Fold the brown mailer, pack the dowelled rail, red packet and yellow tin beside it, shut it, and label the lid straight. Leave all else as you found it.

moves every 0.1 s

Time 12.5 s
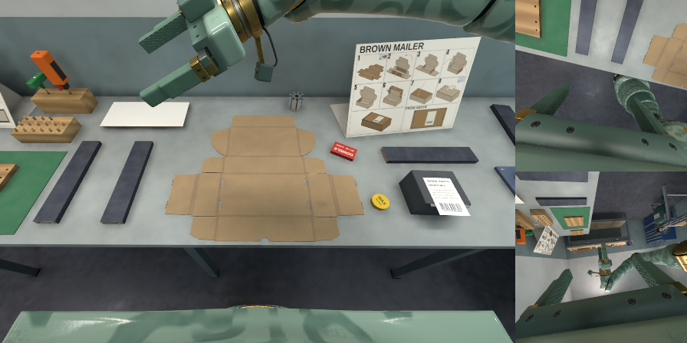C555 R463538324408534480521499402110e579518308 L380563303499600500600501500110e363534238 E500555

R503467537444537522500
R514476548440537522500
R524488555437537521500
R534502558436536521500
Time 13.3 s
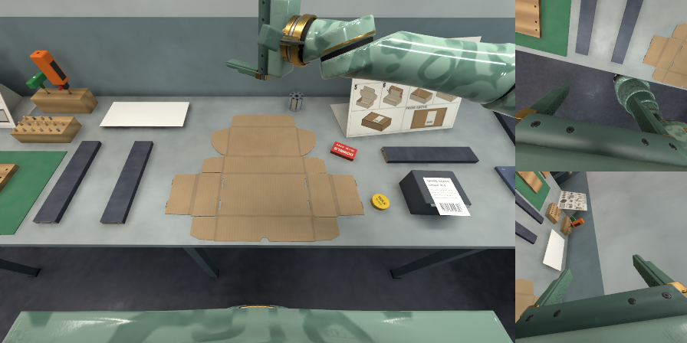C555 R491546364422513561506404528110e599539302 L380563303499600500600501500110e362534238 E500555

R560569516442536515500e521519486
R560573501446536513500
R558572487450535510500
R556569475453534507500e517513485
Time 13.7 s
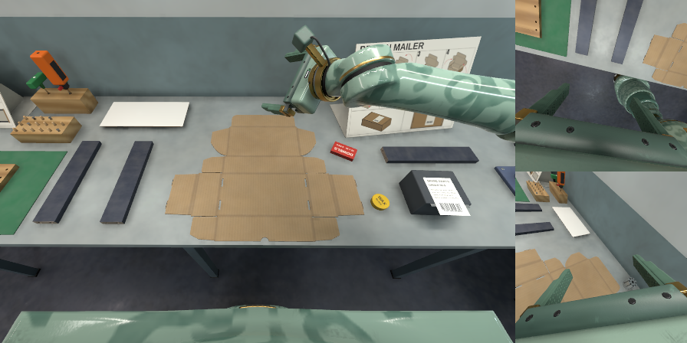C555 R515576363450553569548451573110e607547296 L380563303499600500600501500110e362534238 E500555

R553563466457532504500e515512485
R549555460461530501500e514511486
R544548457466527498500e512509487
R540539456470524497500e510508488
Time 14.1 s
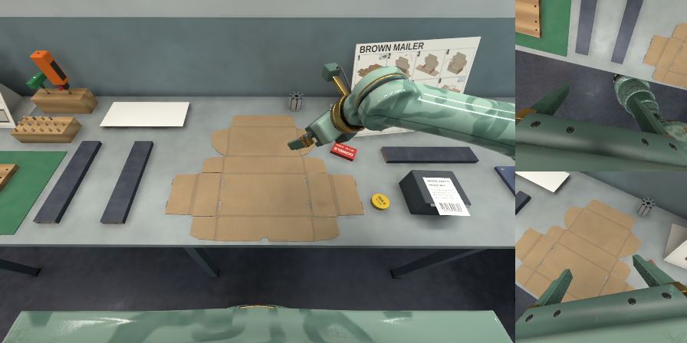C555 R535598347473584548578489561110e614552289 L380563303499600500600501500110e362534238 E500555

R535531457474521496500e509506489
R531524460478518495500e508505490
R526518464481514494500e506504492
R522513470485511495500e504503494
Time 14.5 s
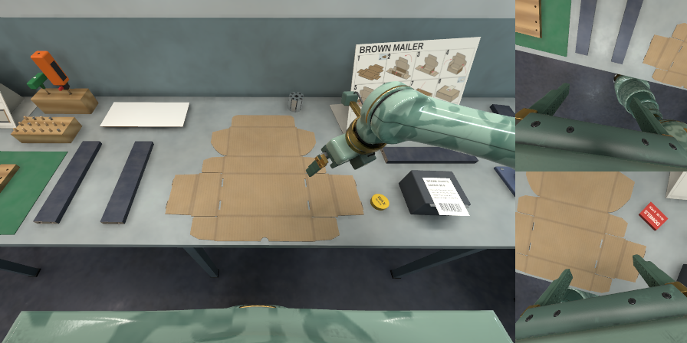C555 R547607331488596526591500542110e618554284 L380564303499600500600501500110e362534238 E500555

R517510476488509495500e504503495
R513506482492507496500e503502496
R508504488495504498500
R503502494497502499500
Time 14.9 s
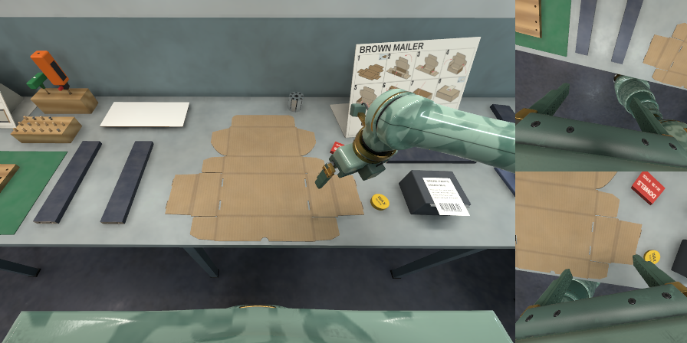C555 R552610325494598517594500534110e619555282 L380564303499600500600501500110e362534238 E500555

hold
hold
hold
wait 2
L499501499500499500500
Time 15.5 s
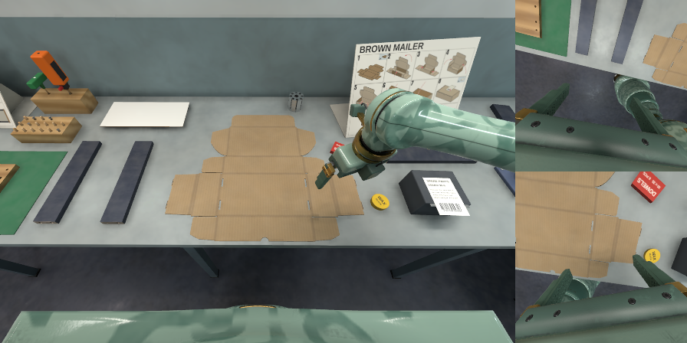C555 R551610325494599516594500534110e619555283 L380564303499600500600501501110e362534238 E500555

L496503499500497499500
L494506498500495499500
L491508497501493498500
L490511497501492498500
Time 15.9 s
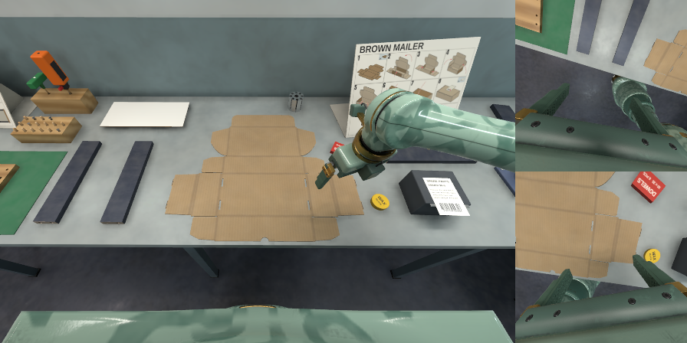C555 R551610325494599516594500534110e619555282 L377566302501600501600499509110e362535236 E500555

Re500500500 L488514497501490497500e500512492
L488518497500489496500e501516492
L488522498501488495500e502520491
L489527498501487495500e502521491
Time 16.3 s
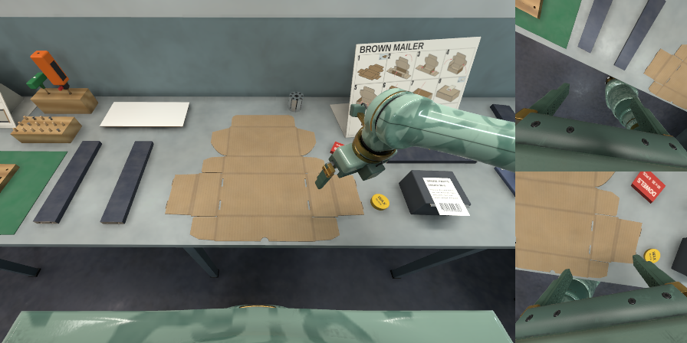C555 R551610325494599516594500534110e619555282 L372575301507600502597492525110e363541232 E500555

L492530500501487494500e503524492
L495535501500487493500e504527495
L500538506501488493500e506530498
L506543509501489493500e507531501
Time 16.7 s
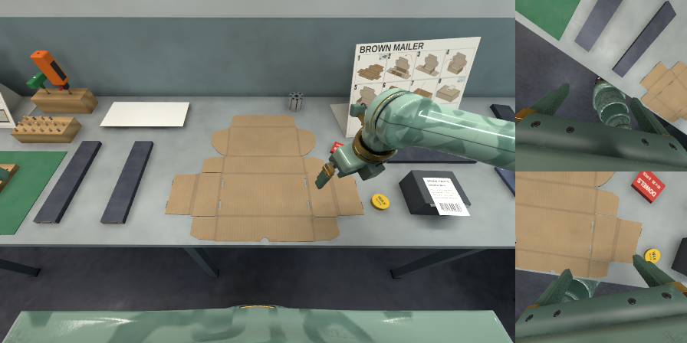C555 R551610325494599516594500534110e619555283 L371590303517598505589483542110e364552230 E500555

L513545514501491492500e509534506
L520546519501492492500e511535512
L528545525501494493500e514536518
L536543530502497494500e516535523
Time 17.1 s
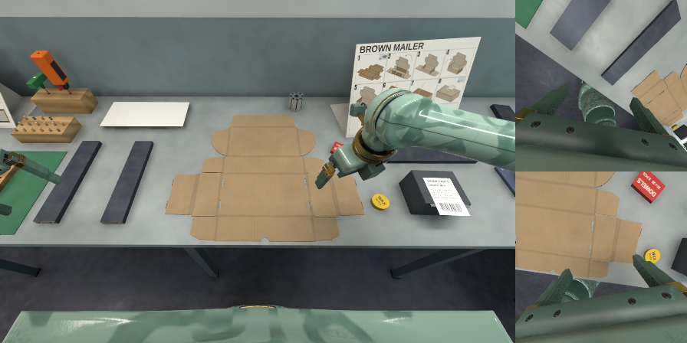C555 R551610325494599516594500534110e619555283 L381610312527596507582473550110e369565235 E500555

L544540535503500494500e519533529
L551535539503502496500e520529533
L556529542504504498500e521523537
L559523544505505499500e522518540
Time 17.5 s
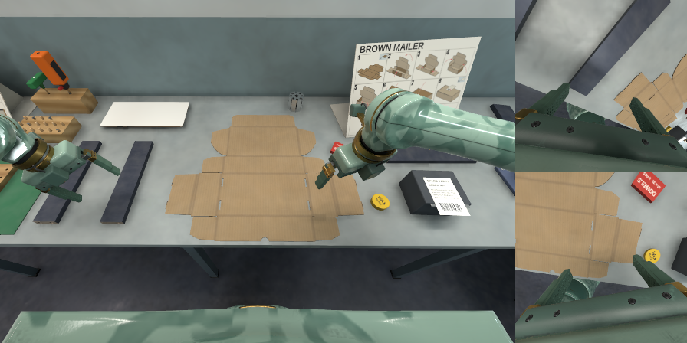C555 R551610325494599516594500534110e619555282 L403624328532594509583467545110e377577249 E500555

L561516544506507501500e523512542
L561509542507509503500e524506542
L560503541509510504500e524500542
L557498541510510506500e524495541
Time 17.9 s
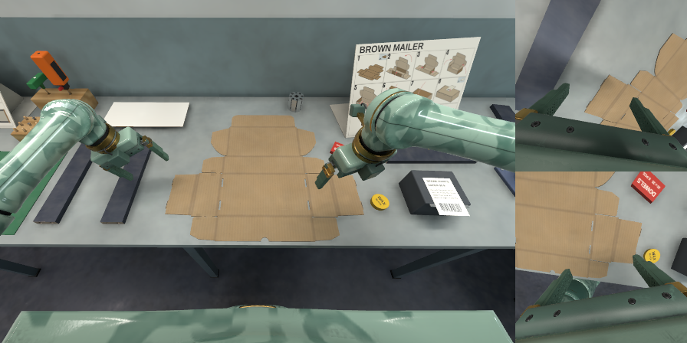C555 R551610325494599516594500534110e619555283 L428628346529595514590468530110e387580268 E500555

L553494539510510507500e523492541
L548490536511509508500e522488538
L543488533511509508500e521485533
L538486530512508509500e520482530
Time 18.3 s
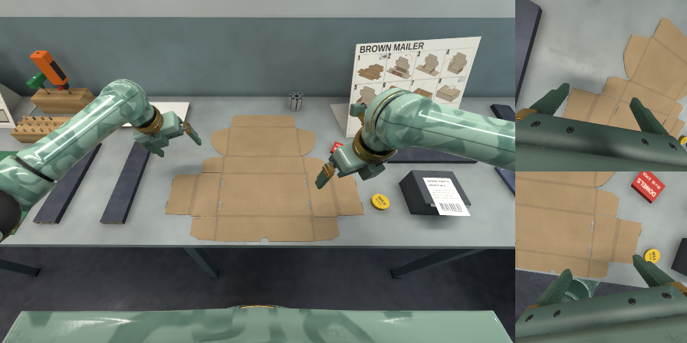C555 R551610325494599516594500534110e619555282 L448623361521595524596476513110e397575284 E500555

L532485527511508509500e518482526
L526485524510507508500e515482522
L521485520509506507500e513483518
L517486516509505506500e511486514
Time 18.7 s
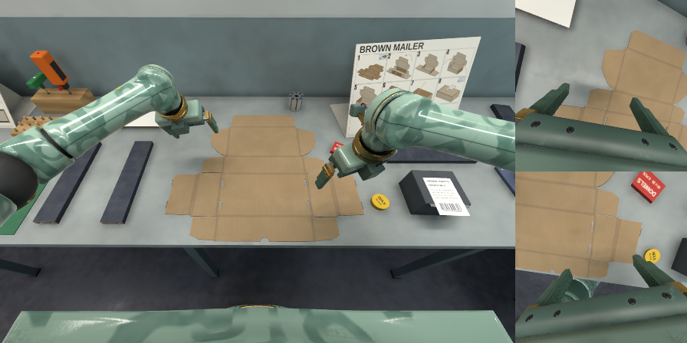C555 R551610325494599516594500534110e619555282 L458618371512592536599486501110e404568294 E500555

L513488513507505505500e509488511
L510492510505503504500e507491509
L506495506504502503500e504494506
L503497503
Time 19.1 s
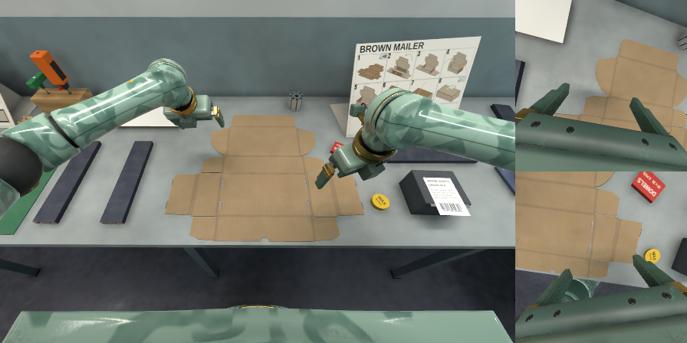C555 R551610324494599516594500534110e619555282 L462615374509590542600492495110e407564298 E500555

hold
hold
L500499499
hold
R488504501505500501500 L500501500500500500490
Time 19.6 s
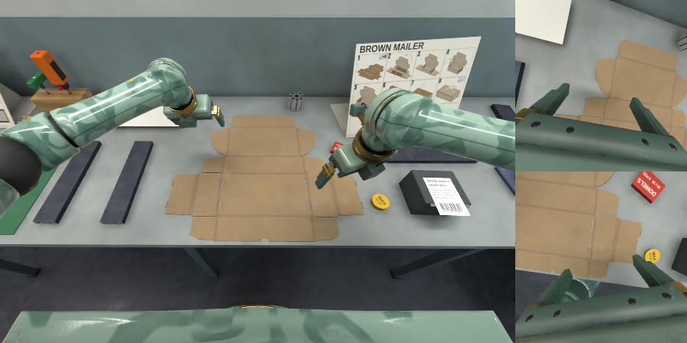C555 R551610325494598517594500534110e619555282 L462614375509590542600492495108e407563298 E500555

R467512502513500504500 L501505501
R450518503519500507500 L502509501500500500490
R445519503522500508500 L502509501
R445519503522500508500 L502509502500500500490
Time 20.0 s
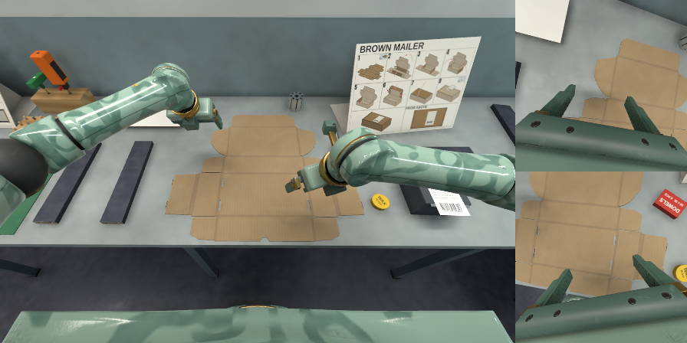C555 R531617326486590542594499534110e611565286 L463618375509590542600492495079e408565298 E500555

R446519503521500509500 L502509502
R452523503519500508500 L502509501500500500490
R461529501516500506500 L502509501
R472537500512500505500e478528490 L503509502500500500490
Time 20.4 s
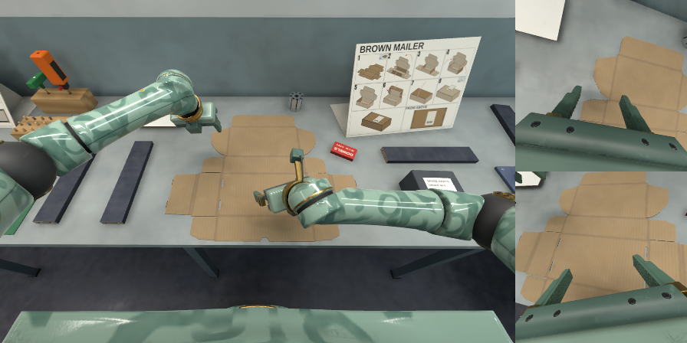C555 R513628328479576562594499533110e598582285 L464622376509590542600492495059e411566298 E500555

R483545500508500503500e485521489 L502509502
R492539500e490514491 L502506501
R497521499e496507495 L501503500
hold
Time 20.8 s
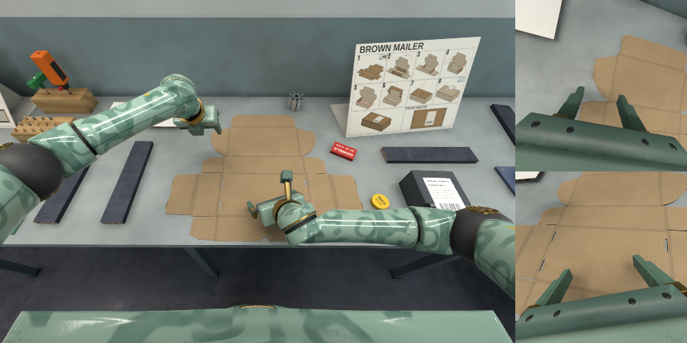C555 R510641328477572565594499533110e593588281 L464624377509590542600492495060e412568299 E500555

hold
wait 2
R502503501
R504506503
R503507502
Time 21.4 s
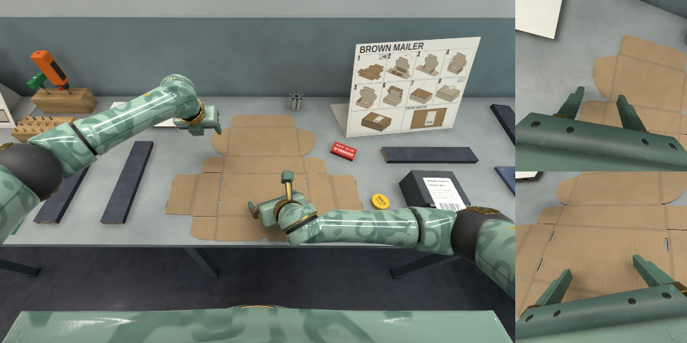C555 R511643328477572565594500533110e593588281 L464624377509590542600492495060e412568299 E500555

R501507501
R500507499
R500507499
R500507499
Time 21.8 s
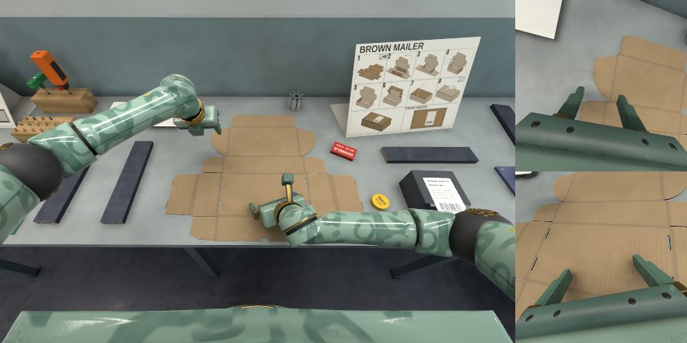C555 R511646329477572565594499533110e593589281 L464624377509590542600492495060e412568299 E500555

R500507499
hold
R500504499500500500500
hold
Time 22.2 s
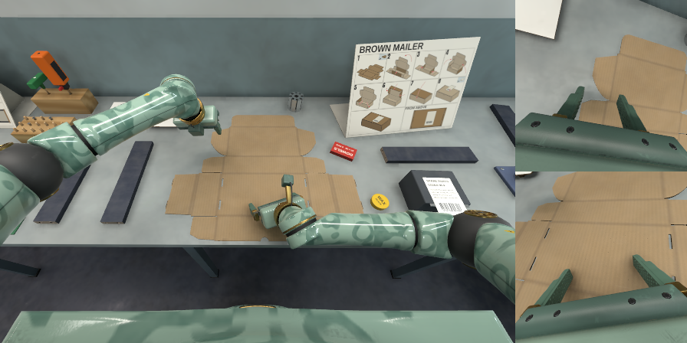C555 R511646329477571566594500533110e593590280 L464624377509590542600492495060e412568299 E500555

hold
R500505499 L498507504
R500506498 L496514508
R498506494 L495518510
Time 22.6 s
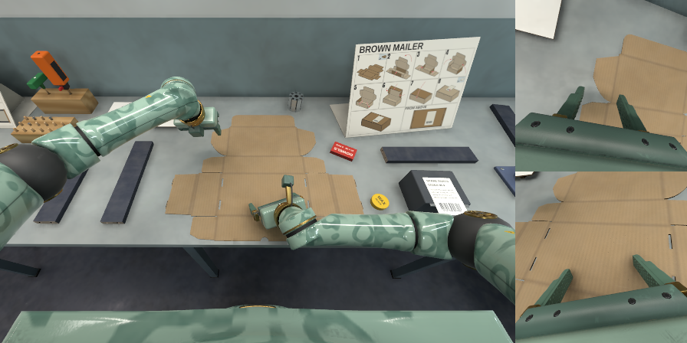C555 R511646329477571567594500533110e593590280 L464627379509590542600492495060e414569299 E500555

R496506488 L495518510
R494506483e495505497 L494518510
R493506480 L495517509
R494506480 L495517509
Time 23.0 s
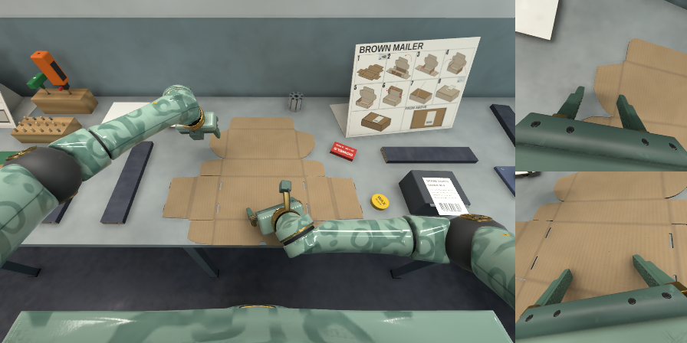C555 R509646324477571567594500533110e592591279 L462635383509590542600492495060e418571299 E500555

R495506482 L495516508
R497506487 L496510505
R498506492 L499503502
hold
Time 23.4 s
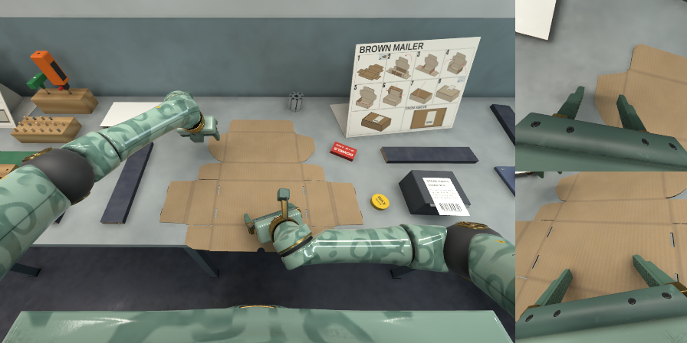C555 R508646320477570567594500533110e591593276 L460640385509590542600492495060e422572300 E500555

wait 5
L500499500
hold
hold
hold
